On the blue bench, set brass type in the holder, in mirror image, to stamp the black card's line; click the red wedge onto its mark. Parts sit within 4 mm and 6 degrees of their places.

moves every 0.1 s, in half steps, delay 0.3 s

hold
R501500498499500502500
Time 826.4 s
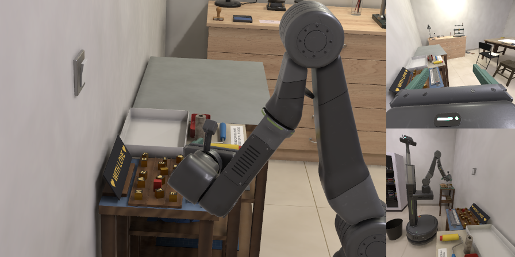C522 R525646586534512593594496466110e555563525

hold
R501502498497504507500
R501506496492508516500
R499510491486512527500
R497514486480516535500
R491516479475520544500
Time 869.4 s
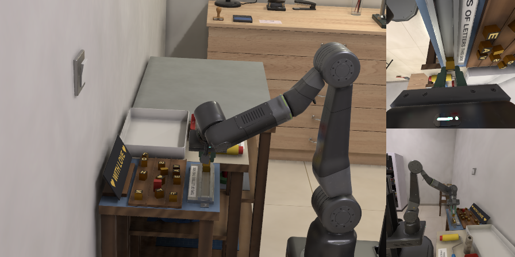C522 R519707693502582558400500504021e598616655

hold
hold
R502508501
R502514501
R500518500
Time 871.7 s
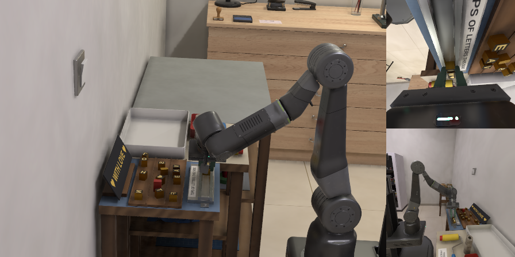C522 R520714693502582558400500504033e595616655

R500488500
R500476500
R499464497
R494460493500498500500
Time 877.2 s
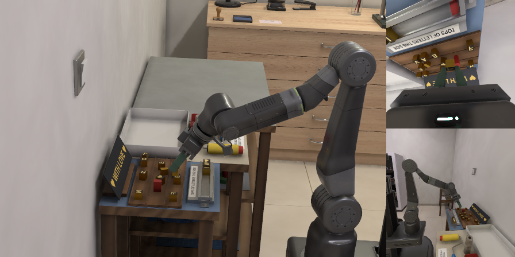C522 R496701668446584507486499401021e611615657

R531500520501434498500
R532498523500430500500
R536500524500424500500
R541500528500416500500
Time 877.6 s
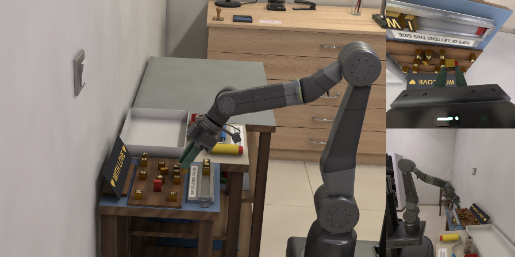C522 R502701673449584482532500405021e613615657

R542500531501412498500
R544500531501414498500
R542506531500420500500
R537512527500430500500
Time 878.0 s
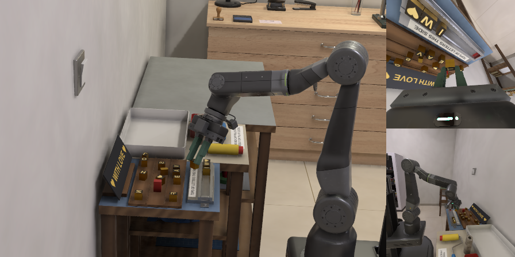C522 R510701679467584456580500440021e604615661

R528518521501446498500
R519522511501464498500
R511522506502480501500
R506516502502490501500
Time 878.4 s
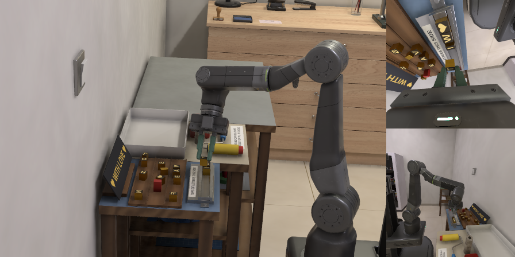C522 R518703685493584445599500487021e592617667

R503508499
hold
hold
hold
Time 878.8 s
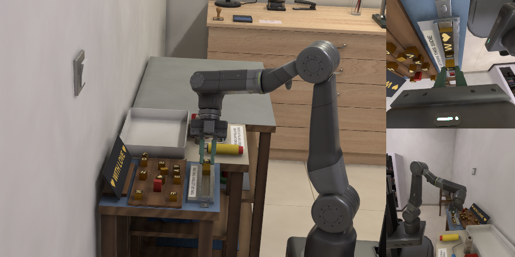C522 R519707686498584446600500496021e589618668

hold
hold
R501500498
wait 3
R501506498
R501514498
R501518498
R500518500
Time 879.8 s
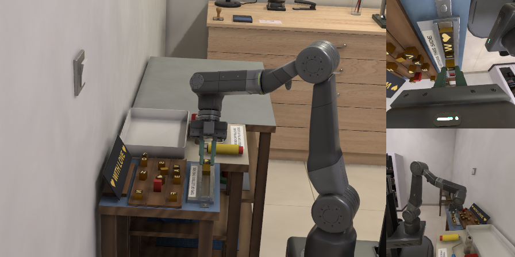C522 R519708685498584446600500496021e589618668

R502516501
R502512501
R501508503
R502504507
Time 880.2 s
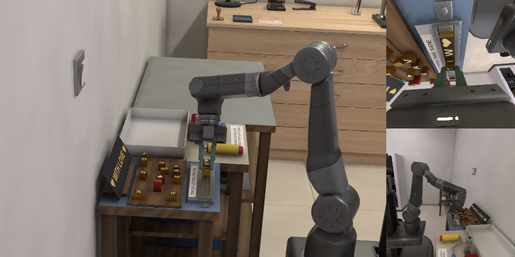C522 R519712685498584446600500496021e588619669

R502502511
R501500513
R501500513
R501500509
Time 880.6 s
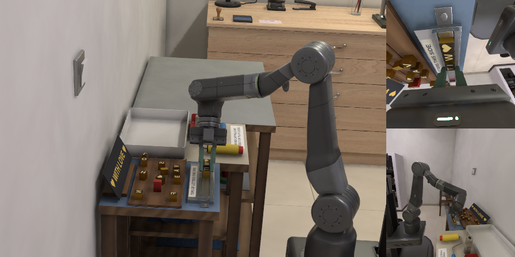C522 R519713687498584446600500496021e587619670

hold
hold
hold
R502500501500500500512
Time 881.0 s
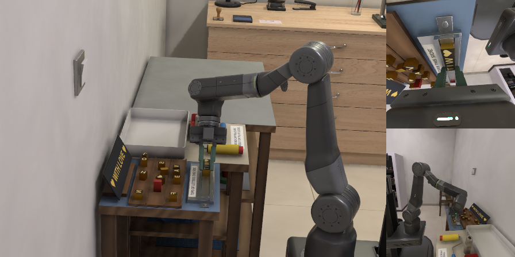C522 R519713689498584445600500496021e586619671

hold
hold
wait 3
R501496498
R501488498
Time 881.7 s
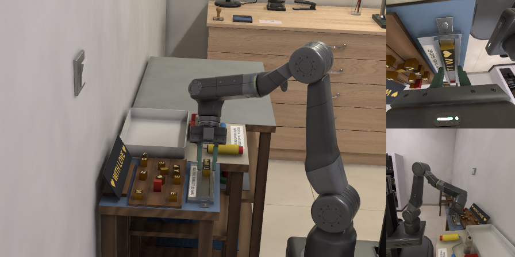C522 R519714689498584445600500496033e586619671

R501478498
R499466497500502500500
R494460498500508500500
R484466496500520500500
